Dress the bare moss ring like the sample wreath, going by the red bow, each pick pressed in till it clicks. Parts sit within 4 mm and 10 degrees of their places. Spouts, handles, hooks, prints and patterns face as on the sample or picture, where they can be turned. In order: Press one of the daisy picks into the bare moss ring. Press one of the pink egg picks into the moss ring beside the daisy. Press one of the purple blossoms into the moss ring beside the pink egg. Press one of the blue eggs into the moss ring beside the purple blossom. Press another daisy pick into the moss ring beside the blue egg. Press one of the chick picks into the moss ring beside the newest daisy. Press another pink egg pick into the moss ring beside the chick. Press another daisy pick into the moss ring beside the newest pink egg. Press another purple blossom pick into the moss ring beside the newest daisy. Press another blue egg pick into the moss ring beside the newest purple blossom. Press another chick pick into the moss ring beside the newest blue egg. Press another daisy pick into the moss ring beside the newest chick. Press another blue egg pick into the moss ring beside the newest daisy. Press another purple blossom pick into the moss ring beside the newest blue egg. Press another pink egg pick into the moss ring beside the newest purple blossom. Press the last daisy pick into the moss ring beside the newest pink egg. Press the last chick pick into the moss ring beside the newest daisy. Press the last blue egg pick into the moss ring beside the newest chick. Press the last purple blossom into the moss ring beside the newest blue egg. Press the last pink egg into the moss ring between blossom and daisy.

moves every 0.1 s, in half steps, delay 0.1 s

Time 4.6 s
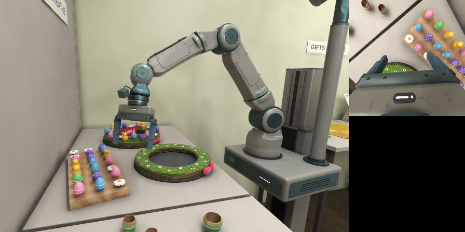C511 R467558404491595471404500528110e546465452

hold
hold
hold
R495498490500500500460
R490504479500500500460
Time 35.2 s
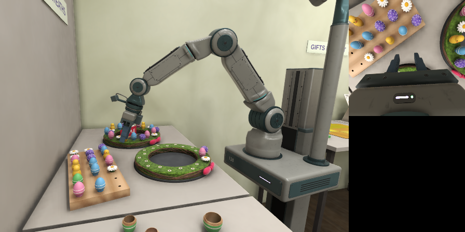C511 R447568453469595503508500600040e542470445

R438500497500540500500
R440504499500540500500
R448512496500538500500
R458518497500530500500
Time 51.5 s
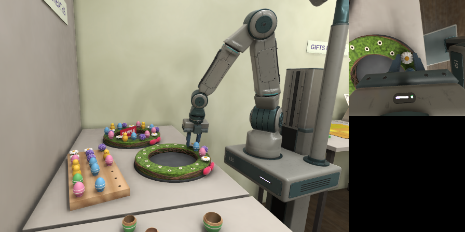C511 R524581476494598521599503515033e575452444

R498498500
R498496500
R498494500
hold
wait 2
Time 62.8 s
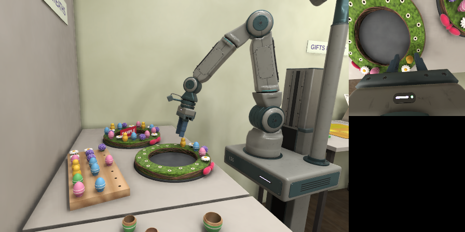C511 R506568473477597493475501597041e580449463

R413502437500514504500
R411502435500514504500
R411500437498514504500e442526452
R411500439498512504500
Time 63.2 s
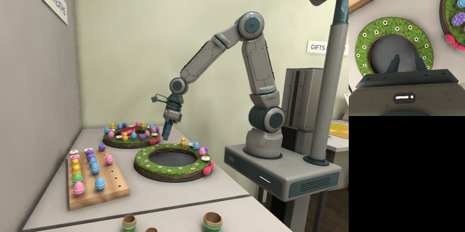C511 R489568461475597496485500599041e568453456

R411500439500514504500
R411500439500514504500
R413500437500514504500
R413500439500514504500
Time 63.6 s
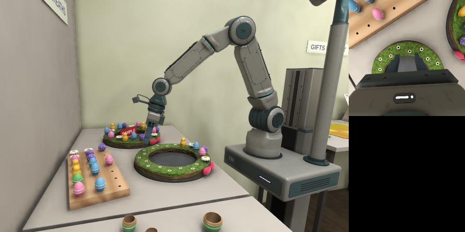C511 R468568446473596499496500600041e554461443

R411500439500514504500
R413502441500512504500
R419508444500512502500
R430512451498512502500
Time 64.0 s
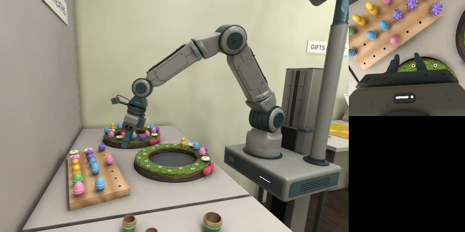C511 R452568436471596502504500600041e546469435

R449518466498508502500
R468518480500504504500
R485512491500502502500
hold
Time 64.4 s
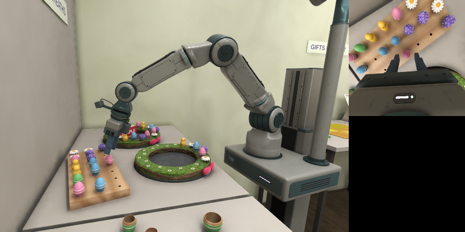C511 R441571428470595503510500599041e538478430

R500500500
hold
R500504500
R500524502
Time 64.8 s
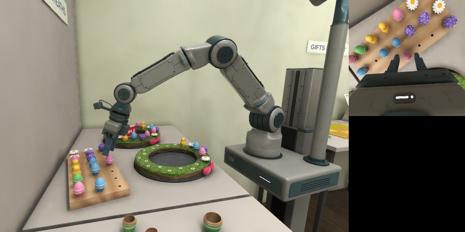C511 R440572428470595503511500599041e538479429

R502546502
R502552502
R502538500
R500518500
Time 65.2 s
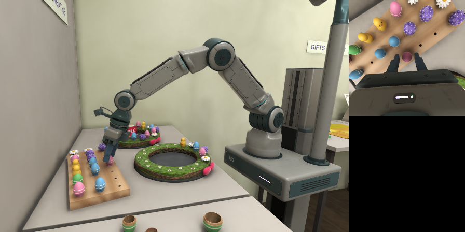C511 R440580428470595503511500599041e535482429

R500506500
hold
R500500500500500500474
hold
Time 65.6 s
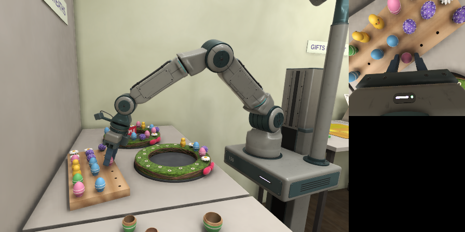C511 R440582428470595503511500599041e535482429

hold
hold
R500496500
R500478500
R502454502
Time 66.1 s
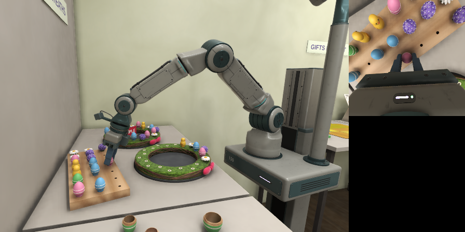C511 R440582428470595503511500599027e535482429

R511428507
R520416519
R541424539
R559446556
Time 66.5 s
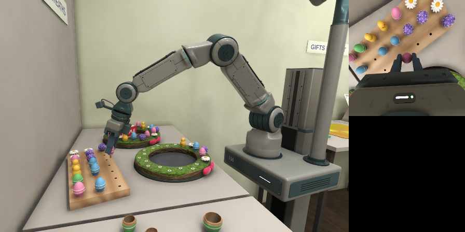C511 R443567430469595503511500599027e543473432

R573472566
R580490574
R584498578e557452536
R584500578
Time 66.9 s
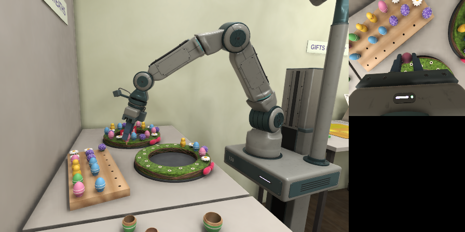C511 R456562442469595503511500599027e552464439

R584500574
R582500576
R584498576
R584500576
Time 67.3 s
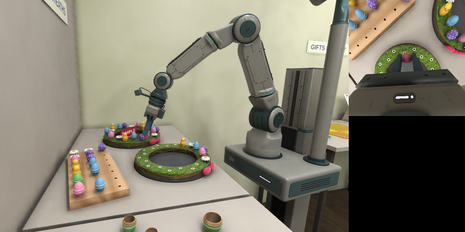C511 R474562457469595503511500599027e563456447

R584500576
R582500576
R578506572
R569516565
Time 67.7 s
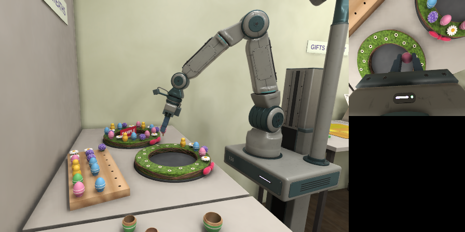C511 R491562473469595503511501599027e576450457

R552536548
R535550531
R517550517
R507538508
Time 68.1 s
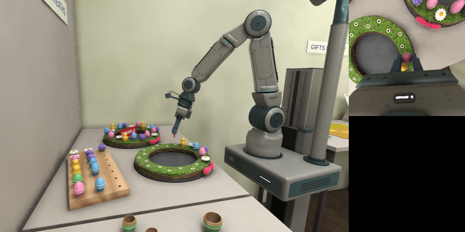C511 R503568483470595503511501599027e578449461

R502520502
R500508500
hold
hold
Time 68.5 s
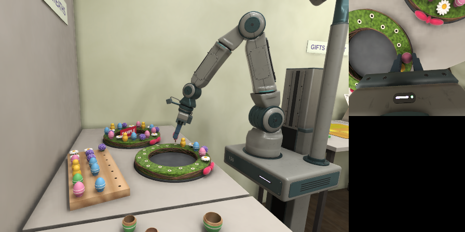C511 R504573484470595503511500599027e574450462

R500506500
R500512500
R500520500
R500522500
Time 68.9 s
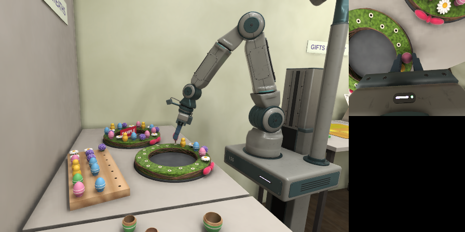C511 R504574484470595503511500599027e573450462

R500516500
hold
hold
hold
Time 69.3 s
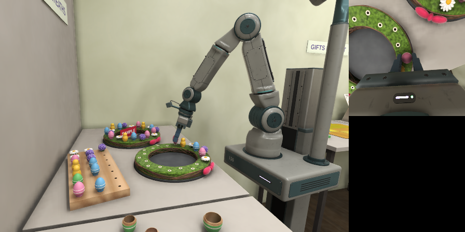C511 R504577484470595503511501599027e570451462

R500510500
R500520500
R500528500
R500524500
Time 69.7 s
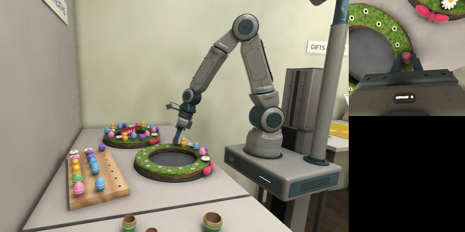C511 R503580484470595503511501599027e569452463

R500526500
hold
hold
R500510500
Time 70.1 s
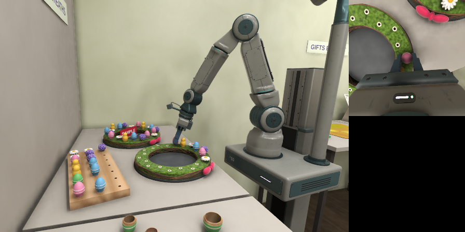C511 R503580484468595503511501599027e568452464

R500498500
R500494500
hold
hold
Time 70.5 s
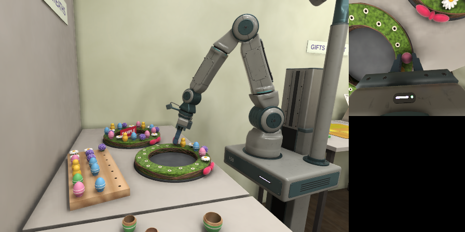C511 R503580484470595503511501599027e569452463

R500494500500500500511
hold
hold
R502500500
R500498500
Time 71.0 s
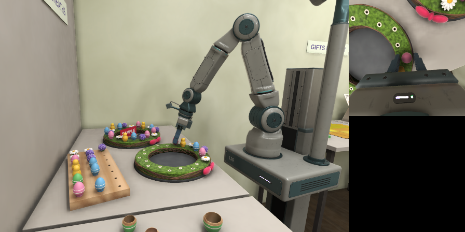C511 R503579484470595503511500599038e569452463

R500478500
R500456498
R496446498
R488450497500500500509
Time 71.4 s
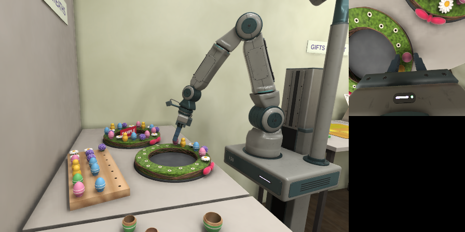C511 R503573484470595503511501599038e575450461

R463470491
R440490483
R416500475
R401500470e429528463
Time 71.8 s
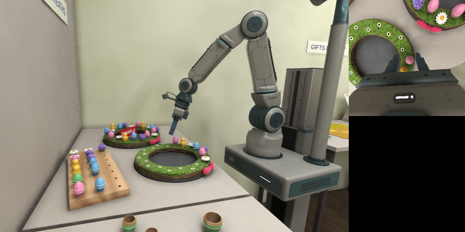C511 R495568481470595503511501599047e571451459

R397500468
R395502468
R395500470
R397500470500500502500
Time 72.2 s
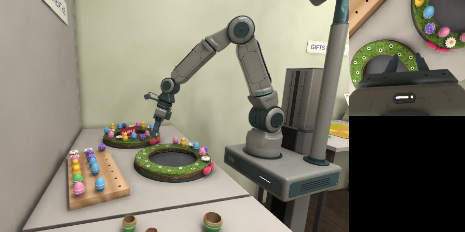C511 R476568476470595503511500599047e559457453

R397500468
R397500470
R395500470
R397502470
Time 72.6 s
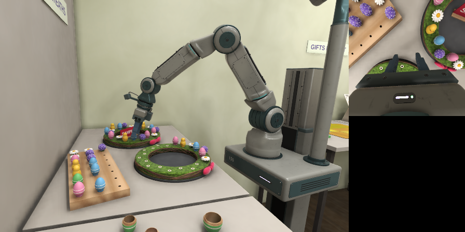C511 R455568470470595503511500599047e545466448

R397500468
R397500470
R395500470
R397502470
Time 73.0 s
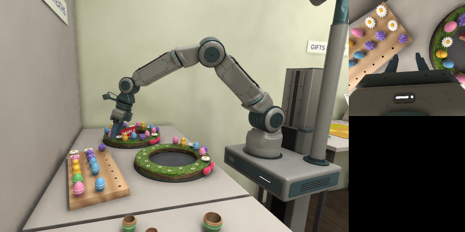C511 R433568464470595503511500599047e531479445

R405506471500500502500
R418512476
R440516483
R461518491
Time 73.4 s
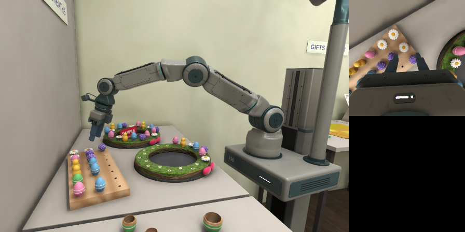C511 R413570458470595504511500599047e516502447

R482510495
R494504498
hold
hold
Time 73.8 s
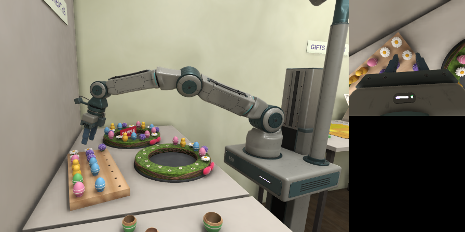C511 R409572457470595504511500599047e514505448

R500528500
R500554500
R500560500
R500538500
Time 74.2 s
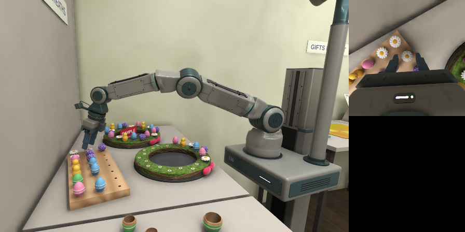C511 R409579457470595504511500599047e514507447

R500518500
R500508500
hold
R500498500500500500473
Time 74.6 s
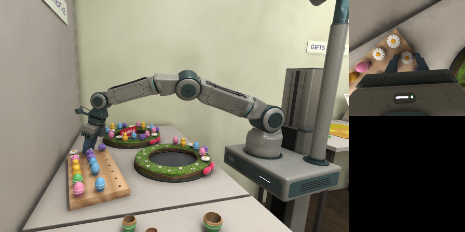C511 R409583457469595504511500599047e513509447

R500498500
hold
hold
R500496500
R500478500
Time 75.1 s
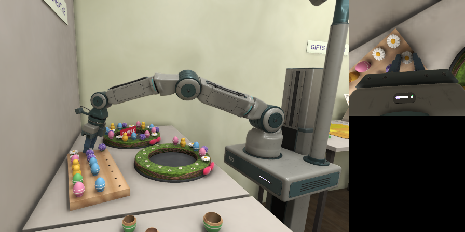C511 R409582457469595504511500599033e513509447

R502454502
R512428503
R527416508500498500500e529440492
R553424514500496500500
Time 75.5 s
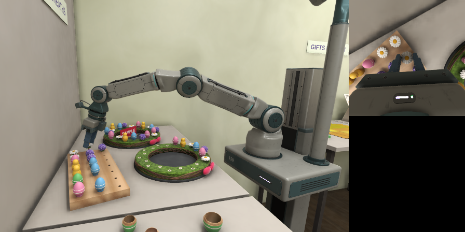C511 R410574457469595504511500599033e515505447

R580446522500494500500
R600470526500494500500
R611488529502494498500
R615500529502494498500
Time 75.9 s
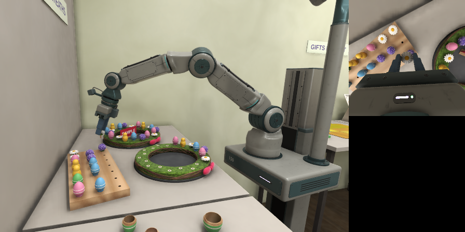C511 R424562461468595502507500600033e527484445

R615502529500494498500
R615500531500494498500
R615500531500494498500
R613502531500494498500
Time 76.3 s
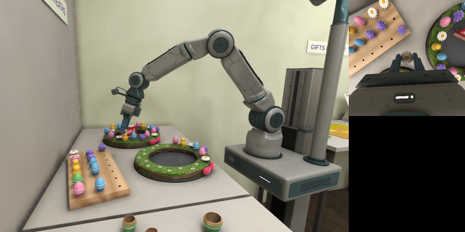C511 R448562467468595501503500600033e543467448

R613500531500494498500
R613500531500494498500
R613502529500494498500
R607508528500494498500
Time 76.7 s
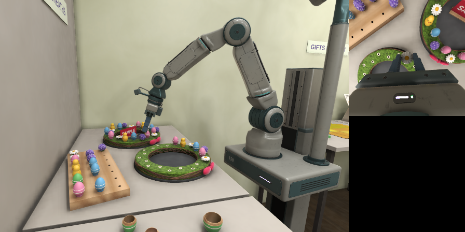C511 R471562473469595499498500600033e559456455

R594516527500494498500
R570534521
R547548512502498500500
R523550506
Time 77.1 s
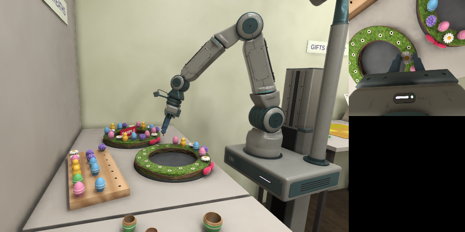C511 R492567478469595498494500600033e571452460

R510540503500498500500
R502522502
hold
hold
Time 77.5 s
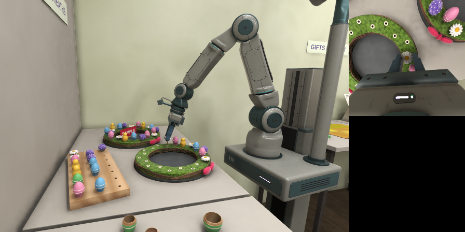C511 R494574479469595498493500600033e567453461

hold
R500508500
R500516500
R500522500e480508496
